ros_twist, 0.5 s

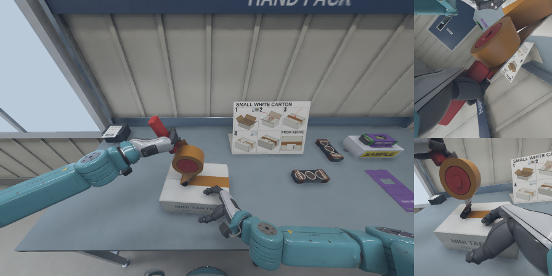R 323 7 124, 13 76 -64, 98 -19 -2, 80, tips 15 0 125, 21 94 126, 7 95 125. L 492 120 331, 98 -18 -1, 18 98 -5, 0, tips 39 -75 93, 19 -32 88, 7 -30 74. Base. Head 0 42. Camera 121 0 619, 74 0 -67, 0 -100 0

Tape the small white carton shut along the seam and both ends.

right_twist: {linear: {x: 0.000, y: 0.000, z: 0.000}, angular: {x: 0.00, y: 0.00, z: 0.00}}
right_gripper: {position: 0.079}
right_thumb: {thumb_x: 0.000, thumb_y: 0.000, thumb_z: 0.000}
right_index: {index_x: 0.000, index_y: 0.000, index_z: 0.000}
right_middle: {middle_x: -0.005, middle_y: -0.001, middle_z: 0.001}
left_twist: {linear: {x: 0.011, y: 0.164, z: -0.015}, angular: {x: -0.26, y: 0.01, z: 0.00}}
left_gripper: {position: 0.000}
left_thumb: {thumb_x: 0.000, thumb_y: 0.000, thumb_z: 0.000}
left_index: {index_x: 0.000, index_y: 0.000, index_z: 0.000}
left_middle: {middle_x: 0.000, middle_y: 0.000, middle_z: 0.000}
cmd_vel: {linear: {x: 0.000, y: 0.000}, angular: {z: 0.000}}
head: {pan: 0.00, tilt: 0.00}
